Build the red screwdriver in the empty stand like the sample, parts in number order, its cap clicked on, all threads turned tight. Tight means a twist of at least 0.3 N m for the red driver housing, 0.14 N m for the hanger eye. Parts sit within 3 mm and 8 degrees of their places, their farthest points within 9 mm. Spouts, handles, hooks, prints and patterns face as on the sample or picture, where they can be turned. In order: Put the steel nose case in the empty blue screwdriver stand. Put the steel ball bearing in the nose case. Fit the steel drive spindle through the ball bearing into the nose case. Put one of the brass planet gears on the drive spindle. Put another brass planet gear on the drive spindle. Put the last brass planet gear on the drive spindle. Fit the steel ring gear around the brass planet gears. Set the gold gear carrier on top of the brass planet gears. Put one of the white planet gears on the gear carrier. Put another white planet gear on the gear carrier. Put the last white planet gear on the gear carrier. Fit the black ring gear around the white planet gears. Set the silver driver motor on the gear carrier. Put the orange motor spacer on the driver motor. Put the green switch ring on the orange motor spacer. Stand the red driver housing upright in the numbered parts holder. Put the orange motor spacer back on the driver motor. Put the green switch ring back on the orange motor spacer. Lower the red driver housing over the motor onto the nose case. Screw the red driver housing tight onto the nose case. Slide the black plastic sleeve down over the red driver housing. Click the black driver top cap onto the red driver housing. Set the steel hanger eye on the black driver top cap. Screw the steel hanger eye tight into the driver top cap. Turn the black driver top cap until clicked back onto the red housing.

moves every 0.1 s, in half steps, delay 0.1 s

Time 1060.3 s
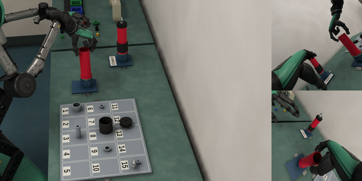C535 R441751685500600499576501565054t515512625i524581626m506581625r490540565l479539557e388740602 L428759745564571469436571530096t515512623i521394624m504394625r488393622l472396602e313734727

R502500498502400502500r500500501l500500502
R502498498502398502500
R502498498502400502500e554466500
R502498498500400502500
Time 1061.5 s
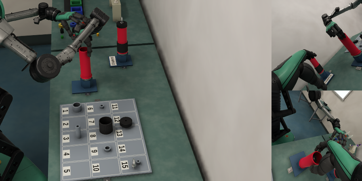C535 R441751685500600500431501572053t515513625i524581626m506581625r490540566l479539559e413724605 L428759745564571469436571530096t515512623i521394624m504394625r488393622l472396602e313734727

hold
R500500500500508500500t500505500i500495500m500495500
R498500500500514500500
R498500500500520500500t500505500i500495500m500495500
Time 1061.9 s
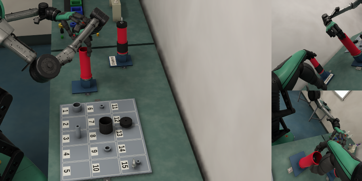C535 R441751685500600499433501574048t515515625i524578626m506578625r490540566l479539559e413724605 L428759745564571469436571530096t515512623i521394624m504394625r488393622l472396602e313734727

R500500500500528500500t500505500i500495500m500496500
R500498500502540500500t501511498i499495499m500495499r500500499e477518477
R498500500500554500500t503526493i499488497m500489496r500500497l500501498
R498500502500576500500t504534489i498484496m499485494l501500497
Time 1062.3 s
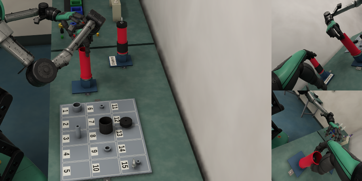C535 R441751685500600500452500588041t514519625i524574625m506575625r490540566l478539559e411726601 L428759745564571469436571530096t515512623i521394624m504394625r488393622l472396602e313734727

R498498502500594498500t503529492i499487497m499487496r500500497l501501497
R498498502500604498500t503527493i498486497m500487497r500500497l501501498e445532468
R498498502500606498500t503523494i499488498m500489497r500500497l500500498
R500498504500606498500t503519496i499491499m500491498r500500497l500500498
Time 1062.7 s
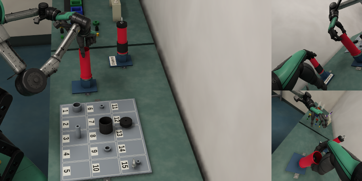C535 R441751685500600499516501599039t514520624i524573625m506574625r490540561l479540555e402731593 L428759745564571469436571530096t515512623i521394624m504394625r488393622l472396602e313734727

R500500504500606498500t503514497i499493499m500493498r500500497l500500498e449538528
R500500502500606498500t503511498i499495499m500495499l500501498
R500498502500606498500t502509499i499496499m500496499r500501498l500501498
R500498502498606498500t502509499
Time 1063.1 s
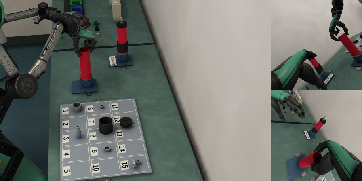C535 R441751685500600500578500562040t514519624i524574625m506574625r490540558l479541553e391738598 L428759745564571469436571530096t515512623i521394624m504394625r488393622l472396602e313734727

R500498502498606500500t502513498i499494499m500494499l500501499
R500498502498606500500t503515497i499493499r499501499
R500498502498604498500t503516497m500493498
R500498502498596498500r500501499e478494599
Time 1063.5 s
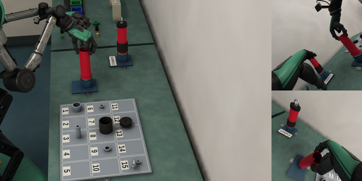C535 R441751685499600501600501493040t514518624i524573625m506574625r490542557l478542551e385743615 L428759745564571469436571530096t515512623i521394624m504394625r488393622l472396602e313734727

R500498502498584498500r500501499e450492608
R500498502498560500500e441492594
R498498500498536500500e456490566
R498498500498518500500t502514498
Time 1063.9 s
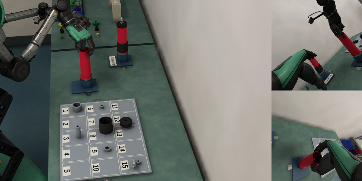C535 R441752685500600501583501445040t514519624i524573625m506574625r490543556l478542551e376742634 L428759745564571469436571530096t515512623i521394624m504394625r488393622l472396602e313734727

hold
hold
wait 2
Rt502513498i499494499m500494499
hold
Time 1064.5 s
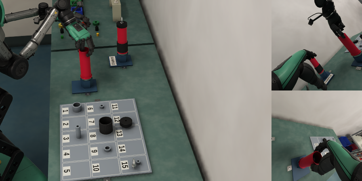C535 R441751685500600500580500441040t514519624i524574625m506574626r490543556l478542551e374741638 L428759745564571469436571530096t515512623i521394624m504394625r488393622l472396602e313734727

R500496502
Rt502512498m500494498
hold
Rt502511498
hold
R500496500500496500500t501506499i499497499m500497499
R500496500500492500500t500501500i500501500m500500501
R500496500500482500500t500499500m500501500e513506477
R498496500500472500500t500499500i500501500m500502500
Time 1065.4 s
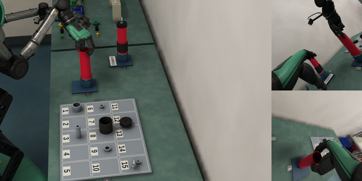C535 R441751685500600500582500443042t514518624i524574625m506575626r490543556l478542551e374741638 L428759745564571469436571530096t515512623i521394624m504394625r488393622l472396602e313734727

R498498500500456500500t500498500i500502500m500502499e512512454
R500500500500440500500t500497500i500503500m500502500
R500500498500424500500t500496500i500505500m500504500r500500503l501498502
R500500500500412500500r500499504l500499502e538504401
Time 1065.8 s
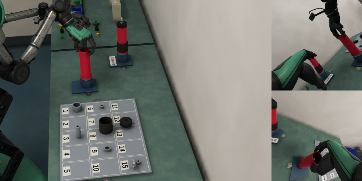C535 R441751685500600500595500469047t514516624i524577625m506578626r490543556l478542551e377743629 L428759745564571469436571530096t515512623i521394624m504394625r488393622l472396602e313734727

R498500500500402502500r500497504l500498505e556494388
R498500498500398502500t501499500r500498505l500499504e554484390
R498500498502398502500r500499505e545478406
R500500500502400502500r500501503l501500502
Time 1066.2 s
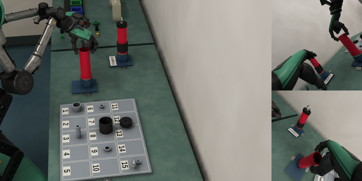C535 R441751685500600499594500535053t514513624i524581625m506581626r490540561l478540556e385742609 L428759745564571469436571530096t515512623i521394624m504394625r488393622l472396602e313734727

R500500500502400502500r500500502
R500498498502400502500r500500502l500500502
R502498498502400502500
R502500498502400502500
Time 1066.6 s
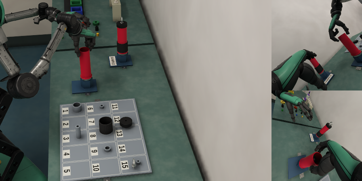C535 R440751685500600499548501588053t515513624i524581625m506581626r490540565l479539558e394736595 L428759745564571469436571530096t515512623i521394624m504394625r488393622l472396602e313734727

R504500498500400502500e552468512
R502500498500398502500
R502498498500404504500
R502498498502412504500
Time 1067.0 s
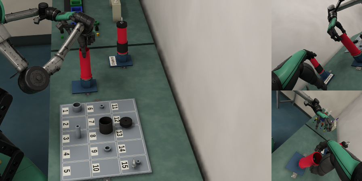C535 R441751685501600499479501598053t515513624i524581625m506581626r490540566l478539559e405729596 L428759745564571469436571530096t515512623i521394624m504394625r488393622l472396602e313734727

R502498498500430502500
R502498500500452500500
R500498500500474500500
hold
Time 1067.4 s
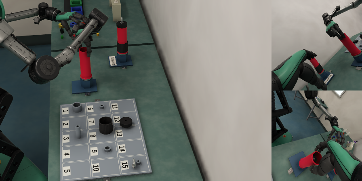C535 R441751685500600500434500575053t515513624i524581625m506581626r490540566l478539559e413724604 L428759745564571469436571530096t515512623i521394624m504394625r488393622l472396602e313734727

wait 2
R500500500
hold
R500502500
hold
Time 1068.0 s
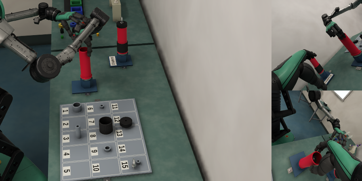C535 R441751685500600500431500572053t515513624i524581625m506581626r490540566l478539559e413724605 L428759745564571469436571530096t515512623i521394624m504394625r488393622l472396602e313734727

hold
hold
R500500500500506500500t500505500i500495500m500494500
R500500500500512500500
R500500500500520500500t500505500i500495500m500494500
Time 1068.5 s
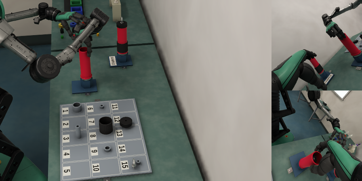C535 R441751685500600500433500574048t515515624i524578626m506578626r490540566l478539559e413724605 L428759745564571469436571530096t515512623i521394624m504394625r488393622l472396602e313734727

R498498500500528500500t500504500i500496500m500496500
R498500500500542500500t500507499i500496499m500496498r500500499
R498500500500554500500t502523495i499490498m500489496r500500497l501500498
R500500500500576498500t504536489i498484496m500484494e459526462
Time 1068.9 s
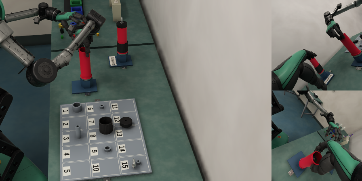C535 R441751685500600500453500588041t514518624i524574625m506574625r490540566l478539559e411726601 L428759745564571469436571530096t515512623i521394624m504394625r488393622l472396602e313734727

R498500500500594498500t504532490i498486497m500485495r500500497l501501497
R498498502500604498500t504530492i498485497r500500497
R498498502500604498500t504526493i498487497m500486496r500500497l500500498e446534488
R498500502500604498500t504521495i499490498m500489497r500500497l500500498
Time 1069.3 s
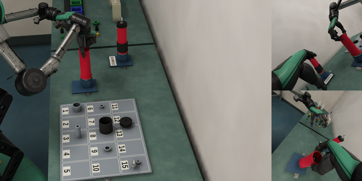C535 R441751685500600499516501599039t514519624i524573625m506573625r490540562l479540556e402731593 L428759745564571469436571530096t515512623i521394624m504394625r488393622l472396602e313734727

R498500502500606498500t504516497i499493499m500491498r500500497l500500498
R498500502500606500500t503512498i499495499m500493499l500501498
R500500502500606500500t503509499i499496500m500495499r500501498l500501498
R500500502498606498500t503508499i499496500l500501498
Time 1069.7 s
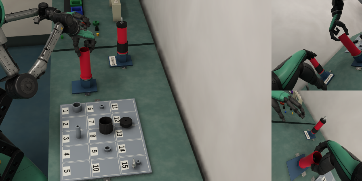C535 R441751685499600501578500562040t514519624i524573625m506574625r490540559l478541553e391738597 L428759745564571469436571530096t515512623i521394624m504394625r488393622l472396602e313734727

R500500502498606498500
R498500502498606500500t502510499r500501499
R498500502498604500500
R500498502498596500500r499501499e480494603
